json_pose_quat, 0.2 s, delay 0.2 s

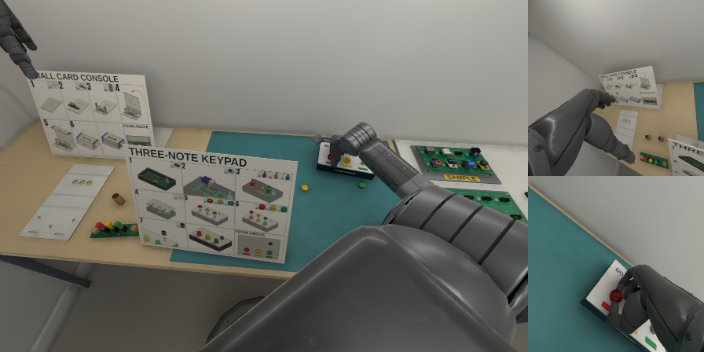R 355 -562 35, -1 0 -100, 75 -66 -1, 11, tips 17 28 106, 18 64 107, 6 43 71, -10 40 63, -21 39 57. L 601 58 467, 0 0 -100, -100 0 0, 96, tips 15 12 123, 21 -106 124, 4 -106 125, -13 -107 122, -28 -104 102. Base. Head -35 52. Camera 54 -46 642, 50 -35 -79, -57 -82 0
{"right": {"position": [0.355, -0.562, 0.035], "rotation": [0.002, -0.910, -0.415, 0.002], "gripper": 0.011, "thumb": [0.017, 0.028, 0.106], "index": [0.018, 0.064, 0.107], "middle": [0.006, 0.043, 0.071], "ring": [-0.010, 0.040, 0.063], "little": [-0.021, 0.039, 0.057]}, "left": {"position": [0.601, 0.058, 0.467], "rotation": [0.003, -0.707, 0.707, 0.000], "gripper": 0.096, "thumb": [0.015, 0.012, 0.123], "index": [0.021, -0.106, 0.124], "middle": [0.004, -0.106, 0.125], "ring": [-0.013, -0.107, 0.122], "little": [-0.028, -0.104, 0.102]}, "base": [0.000, 0.000, 0.000], "head": [-0.612, 0.912]}

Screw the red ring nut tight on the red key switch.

{"right": {"position": [0.355, -0.561, 0.036], "rotation": [-0.002, -1.000, 0.019, 0.001], "gripper": 0.000, "thumb": [0.018, 0.035, 0.103], "index": [0.018, 0.058, 0.104], "middle": [0.007, 0.043, 0.066], "ring": [-0.010, 0.040, 0.058], "little": [-0.021, 0.040, 0.054]}, "left": {"position": [0.602, 0.059, 0.467]}}
